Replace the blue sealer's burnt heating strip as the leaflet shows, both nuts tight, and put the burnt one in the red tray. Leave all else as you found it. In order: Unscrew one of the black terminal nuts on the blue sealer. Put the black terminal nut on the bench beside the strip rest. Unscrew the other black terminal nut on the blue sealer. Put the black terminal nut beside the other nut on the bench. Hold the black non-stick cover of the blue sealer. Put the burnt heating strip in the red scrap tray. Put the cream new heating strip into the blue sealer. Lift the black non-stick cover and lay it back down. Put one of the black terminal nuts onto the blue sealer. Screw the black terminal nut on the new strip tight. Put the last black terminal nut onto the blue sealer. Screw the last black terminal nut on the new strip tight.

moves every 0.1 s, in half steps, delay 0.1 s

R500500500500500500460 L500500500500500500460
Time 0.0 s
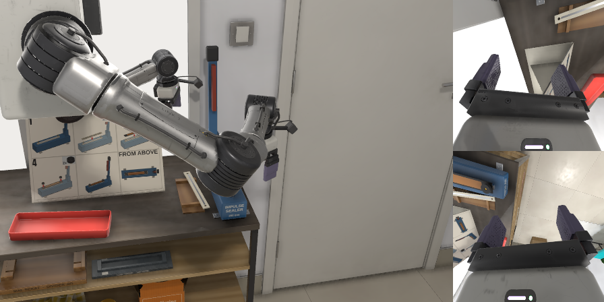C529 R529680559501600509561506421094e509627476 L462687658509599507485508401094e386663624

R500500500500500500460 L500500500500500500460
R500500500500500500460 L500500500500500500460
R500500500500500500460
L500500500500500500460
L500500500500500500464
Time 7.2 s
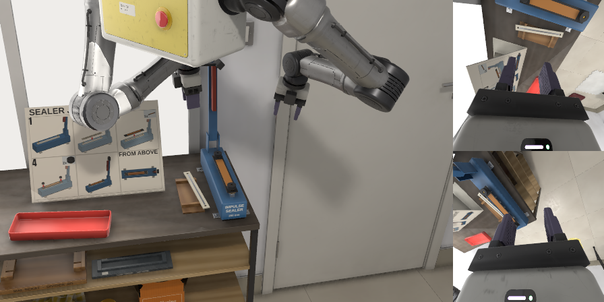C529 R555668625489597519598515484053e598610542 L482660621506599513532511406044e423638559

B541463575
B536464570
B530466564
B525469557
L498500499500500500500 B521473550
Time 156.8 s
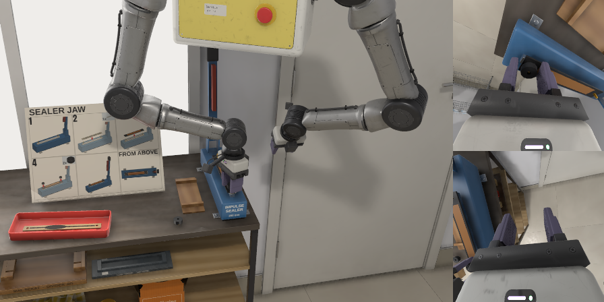C529 R555703632487582556597500522052e622632563 L514716591500600499440501580036e437642586

L500500500502388501500
L502500501503390500500
L501502498501390498500
L500500500500388500500e534490420
L500500500500388500500
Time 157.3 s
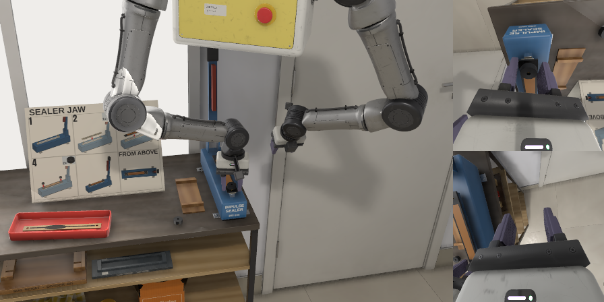C529 R555703632487582556597500522052e622632564 L514716591500600500400500492036e442641564

L500500500502416501500
L501500498502460501500
hold
hold
L500500500500502500479
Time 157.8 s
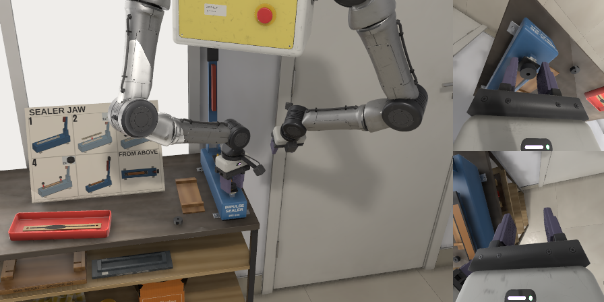C529 R555703632487582556597500522052e622632563 L513716591500600500422500438036e449639552

hold
L500500500
hold
hold
hold
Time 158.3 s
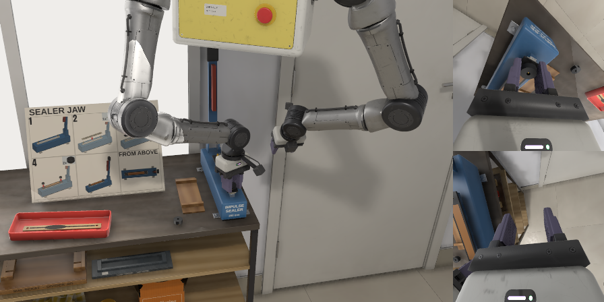C529 R555703632487582556597500522052e622632563 L513716591500600500421500438027e449639552

hold
L501500498500528500500
L501500498500572500500e466512555
L501500498500602500500
L501500498498612499500
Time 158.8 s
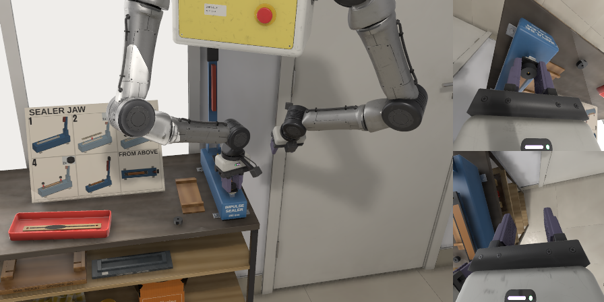C529 R555703632487582556597500522052e622633563 L513716591500600500409500458026e446640557

L501500498500612500500e468508587
L501500498500612500500
L501500498500612500500
L501500498500612500500
L501500498500612500500
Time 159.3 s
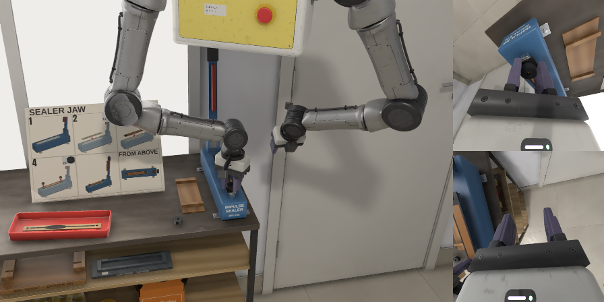C529 R555703632487581557597500522052e622632563 L513716591500600500416500554026e438642579

L501500498500612500500e500496585
L501500498500612500500
L501500498500612500500
L501500498500612500500
L501500498500612500500
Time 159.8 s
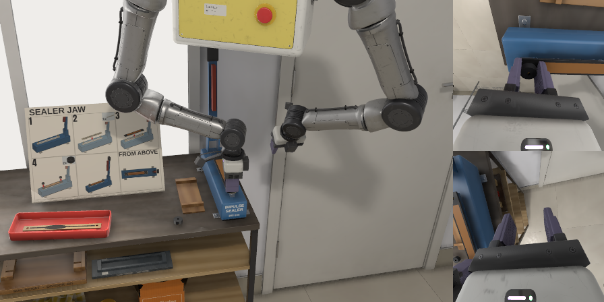C529 R555703632487581557597500522052e622632563 L513716591500600500502500600026e438641600

L501500498500612500500e525486577
L501500498500610500500
L501500498500610500500
L501500498500612500500
L500500497500612500500
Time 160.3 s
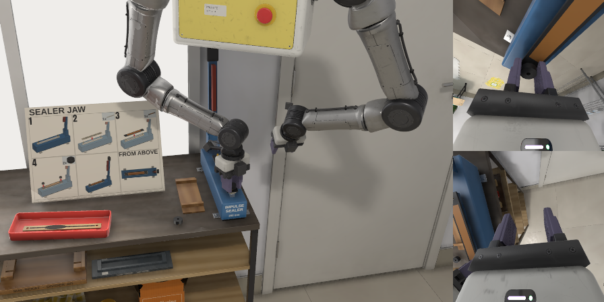C529 R555703632487581557597500522052e622633563 L513716591500600500585500552026e444637619

L500500497500612500500
L500500497500612500500e558472562
L500500497500612500500
L500500497500584500500
L498500499500540500500
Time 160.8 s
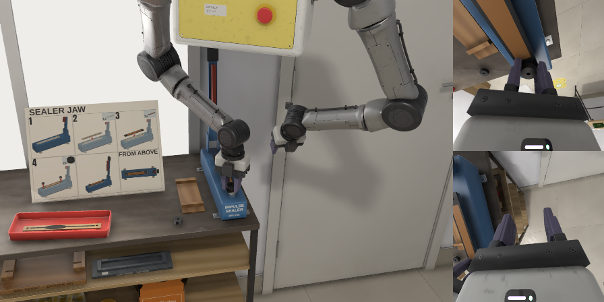C529 R555703632487581557597500522052e622632563 L514716591500600500589500455026e457630635

hold
hold
L498500499500498500510
hold
hold
hold
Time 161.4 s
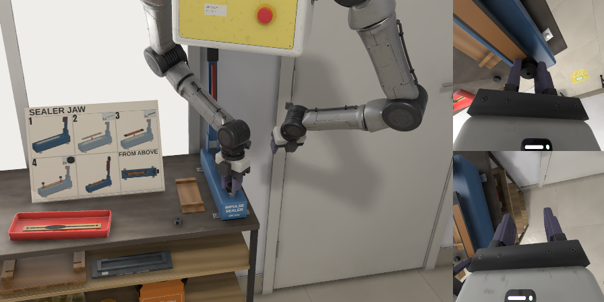C529 R555703632487582556597500522052e622632563 L514716591500600500580500440030e460629637

hold
L503498500500470500500
L501500498500422500500
L498500499500388500500
L497500500500376500500
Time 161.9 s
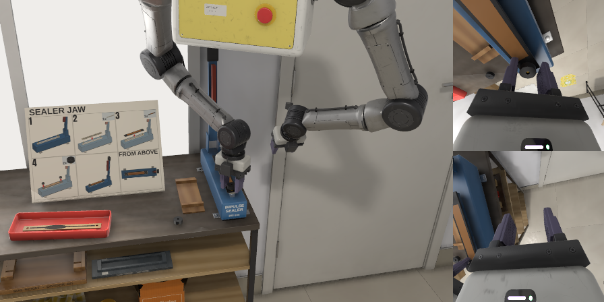C529 R555703632487582556597500522052e622632563 L514716590500600500592500462036e456631634

L502500501500376500500
L502500501500376500500
L500500500502376501500e463522429
L498500499502378501500
L501500498501378498500
